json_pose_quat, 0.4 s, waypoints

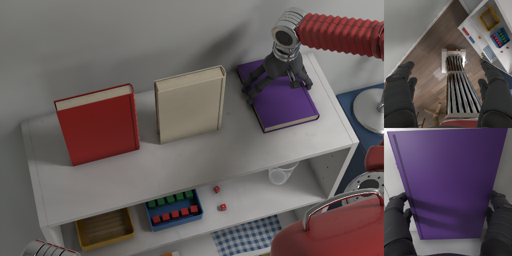R 337 -651 19, 1 0 -100, 71 70 1, 126, tips 18 -81 142, 18 81 142, -18 81 142, -18 -81 141. L 409 119 230, 0 0 -100, 0 -100 0, 126, tips 18 74 147, 18 -74 147, -18 -74 147, -18 74 147. Camera 108 287 1292, 24 -48 -84, -88 -47 1
{"right": {"position": [0.337, -0.651, 0.019], "rotation": [0.008, 0.385, 0.923, 0.001], "gripper": 0.126, "thumb": [0.018, -0.081, 0.142], "index": [0.018, 0.081, 0.142], "middle": [-0.018, 0.081, 0.142], "ring": [-0.018, -0.081, 0.141]}, "left": {"position": [0.409, 0.119, 0.230], "rotation": [0.000, -1.000, 0.000, 0.001], "gripper": 0.126, "thumb": [0.018, 0.074, 0.147], "index": [0.018, -0.074, 0.147], "middle": [-0.018, -0.074, 0.147], "ring": [-0.018, 0.074, 0.147]}}

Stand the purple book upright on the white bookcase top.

{"right": {"position": [0.334, -0.645, 0.049], "rotation": [0.119, 0.381, 0.915, -0.046], "thumb": [0.018, -0.058, 0.148], "index": [0.018, 0.044, 0.151], "middle": [-0.018, 0.044, 0.150], "ring": [-0.018, -0.042, 0.151]}, "left": {"rotation": [0.000, -1.000, 0.000, 0.000]}}
